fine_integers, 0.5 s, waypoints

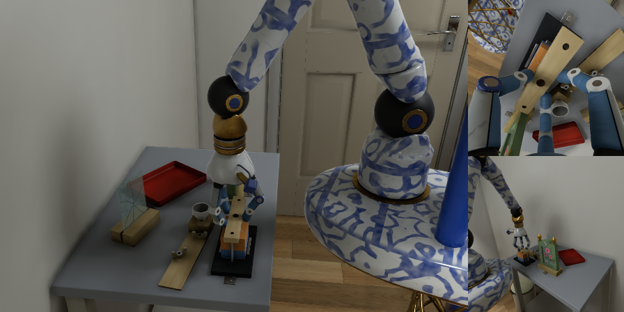R 340 214 93, -2 -1 -100, 95 31 -2, 36, tips 0 -28 147, 22 12 146, -22 12 145. Base. Camera 29 888 608, 37 -81 -46, -91 -41 0
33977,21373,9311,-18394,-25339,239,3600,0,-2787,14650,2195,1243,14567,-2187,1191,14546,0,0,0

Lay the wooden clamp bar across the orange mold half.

33988,21395,7989,-18463,-25410,111,2135,0,-2134,14427,1817,718,14376,-2045,721,14431,34,21,0
